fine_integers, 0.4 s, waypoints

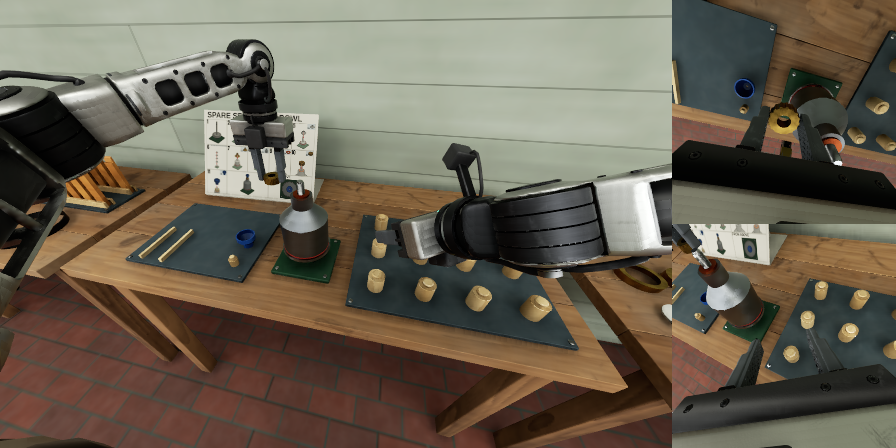R 430 -17 192, 61 45 -65, 59 -81 0, 57. L 543 271 208, 0 1 -100, 6 -100 -1, 37. Camera 123 20 444, 75 18 -63, 23 -97 0
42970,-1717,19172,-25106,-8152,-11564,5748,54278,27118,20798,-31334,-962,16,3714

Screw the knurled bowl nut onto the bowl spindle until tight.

42958,-1723,19170,-25120,-8163,-11540,5748,51701,20408,24785,-31331,-1222,106,20
